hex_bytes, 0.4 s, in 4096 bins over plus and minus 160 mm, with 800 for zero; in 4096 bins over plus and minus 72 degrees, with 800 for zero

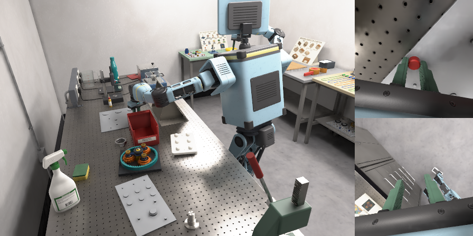R 433 468 2014, -9 98 16, 97 12 -20, 41. L -333 813 1646, -8 99 9, -71 0 -70, 23. Base. Camera 833, -2 46 89, 100 5 0

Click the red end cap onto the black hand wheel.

8008008008008008009FC814827697800800800E0F800800800
